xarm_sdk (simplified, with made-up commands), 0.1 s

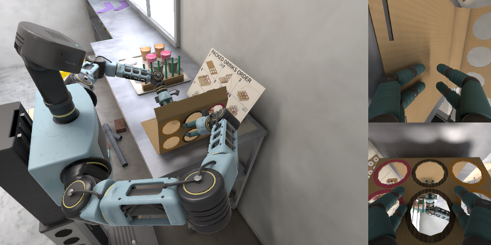R 470 10 1070, -6 70 -71, -100 -8 0, 83, tips 19 -50 131, 19 50 131, -19 50 131, -19 -51 131. L 448 257 917, 7 -81 -58, 5 -57 82, 19, tips 19 20 131, 19 -16 130, -19 -16 130, -19 20 131. Base. Camera 177 -540 1698, 28 66 -70, 92 -38 1
right.set_servo_cartesian([470.2, 9.9, 1069.6, 179.9, 44.8, -85.2])
right.set_gripper_position(634)
right.move_thumb(18.6, -49.8, 130.8)
right.move_index(18.6, 49.7, 131.4)
right.move_middle(-18.6, 50.0, 130.9)
right.move_ring(-18.6, -50.5, 131.0)
left.set_servo_cartesian([448.4, 257.3, 916.6, 125.2, -0.1, 4.9])
left.set_gripper_position(145)
left.move_thumb(18.6, 19.6, 130.6)
left.move_index(18.6, -15.7, 130.3)
left.move_middle(-18.6, -15.6, 130.1)
left.move_ring(-18.6, 19.9, 130.8)
base.move(0.0, 0.0, 0.0)

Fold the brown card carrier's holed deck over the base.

right.set_servo_cartesian([465.0, 73.7, 1070.2, 179.9, 42.2, -85.2])
right.move_thumb(18.6, -49.6, 131.8)
right.move_index(18.6, 49.7, 131.6)
right.move_middle(-18.6, 49.7, 131.0)
right.move_ring(-18.6, -49.5, 131.0)
left.set_servo_cartesian([448.4, 257.4, 913.7, 124.9, 0.0, 4.8])
left.set_gripper_position(205)
left.move_thumb(18.6, 19.9, 130.9)
left.move_index(18.6, -23.1, 131.4)
left.move_middle(-18.6, -24.1, 131.6)
left.move_ring(-18.6, 20.0, 131.1)
